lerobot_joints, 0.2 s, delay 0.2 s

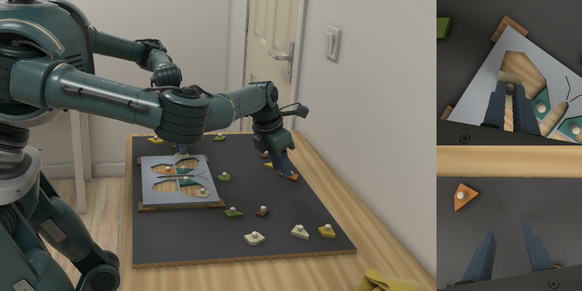R joints 80 22 -88 74 -111 68 40, 608 -73 85, 35 12 -93, 28 -96 -2, 36. L joints 69 35 -86 122 -119 96 108, 375 109 70, 19 8 -98, 38 -92 -1, 11. Torso joints 385. Base. Camera 281 -1110 571, 15 92 -37, 99 -14 4
{"right_j1.pos": 79.6, "right_j2.pos": 21.6, "right_j3.pos": -88.5, "right_j4.pos": 74.5, "right_j5.pos": -111.5, "right_j6.pos": 67.6, "right_j7.pos": 40.2, "right_grip.pos": 32, "left_j1.pos": 69.3, "left_j2.pos": 35.0, "left_j3.pos": -85.9, "left_j4.pos": 122.5, "left_j5.pos": -119.5, "left_j6.pos": 96.4, "left_j7.pos": 108.0, "left_grip.pos": 10, "t1.pos": 384.6, "forward.pos": 0.0, "left.pos": 0.0, "turn_left.pos": 0.0}

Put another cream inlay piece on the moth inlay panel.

{"right_j1.pos": 79.6, "right_j2.pos": 21.6, "right_j3.pos": -88.5, "right_j4.pos": 74.5, "right_j5.pos": -111.4, "right_j6.pos": 67.6, "right_j7.pos": 40.2, "right_grip.pos": 32, "left_j1.pos": 68.8, "left_j2.pos": 34.8, "left_j3.pos": -86.3, "left_j4.pos": 121.6, "left_j5.pos": -120.2, "left_j6.pos": 95.7, "left_j7.pos": 107.6, "left_grip.pos": 0, "t1.pos": 384.5, "forward.pos": 0.2, "left.pos": -0.1, "turn_left.pos": 0.0}
